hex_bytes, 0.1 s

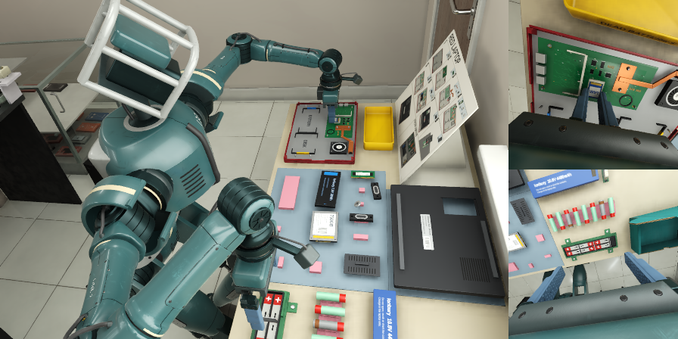R -74 612 390, -1 100 0, -21 0 -98, 110. L 143 837 1181, 0 100 0, -21 0 -98, 18. Base. Camera 866, -10 66 75, 99 15 0

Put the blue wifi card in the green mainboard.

800800800800800800000803804818800800800E1F800800800
